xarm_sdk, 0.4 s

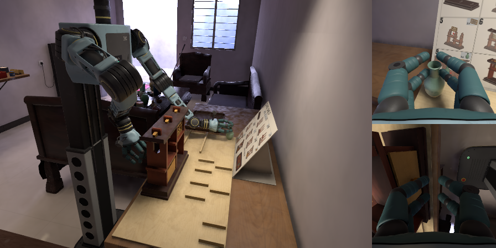R 248 -147 105, 34 -1 -94, -94 1 -34, 14, tips 19 -15 131, 19 15 131, -19 15 131, -19 -16 131. L 611 365 92, 96 25 -9, 25 -97 0, 11, tips 19 12 131, 19 -15 131, -19 -15 132, -19 17 132. Base. Camera 628 -921 628, -20 90 -39, 97 23 3
right.set_servo_cartesian([247.6, -147.4, 105.5, -159.9, -0.3, -90.8])
right.set_gripper_position(110)
right.move_thumb(18.6, -15.4, 130.9)
right.move_index(18.6, 15.2, 131.0)
right.move_middle(-18.6, 15.2, 130.8)
right.move_ring(-18.6, -15.5, 131.3)
left.set_servo_cartesian([611.3, 364.7, 92.2, -178.4, -84.8, 13.0])
left.set_gripper_position(82)
left.move_thumb(18.8, 11.5, 131.5)
left.move_index(18.6, -15.4, 130.9)
left.move_middle(-18.6, -15.2, 132.0)
left.move_ring(-18.6, 17.2, 131.6)
base.move(0.0, 0.0, 0.0)

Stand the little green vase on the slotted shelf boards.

right.set_servo_cartesian([247.6, -147.3, 105.5, -159.9, -0.3, -90.8])
right.move_thumb(18.7, -16.3, 131.0)
right.move_index(18.6, 15.1, 131.1)
right.move_ring(-18.6, -16.3, 131.5)
left.set_servo_cartesian([611.4, 364.7, 92.1, -178.1, -84.8, 12.8])
left.set_gripper_position(0)
left.move_thumb(18.8, 3.9, 130.8)
left.move_index(18.6, -8.1, 130.9)
left.move_middle(-18.6, -15.4, 130.6)
left.move_ring(-18.6, 17.2, 130.3)
base.move(-0.1, 0.0, 0.0)
